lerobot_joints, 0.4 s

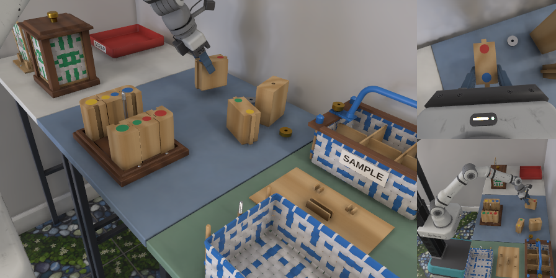R joints -24 44 78 -28 35 -127, 754 241 93, 49 -8 -87, -16 -99 0, 43. Torso joints 421. Base. Camera 164 -538 517, 50 65 -57, 80 -60 2
{"j1.pos": -23.9, "j2.pos": 44.0, "j3.pos": 78.4, "j4.pos": -28.3, "j5.pos": 35.1, "j6.pos": -126.8, "grip.pos": 39, "t1.pos": 421.2, "forward.pos": 0.0, "left.pos": 0.0, "turn_left.pos": 0.0}

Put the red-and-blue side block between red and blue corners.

{"j1.pos": -27.5, "j2.pos": 34.9, "j3.pos": 85.3, "j4.pos": -34.8, "j5.pos": 49.7, "j6.pos": -98.6, "grip.pos": 31, "t1.pos": 421.2, "forward.pos": 0.0, "left.pos": 0.0, "turn_left.pos": 0.0}
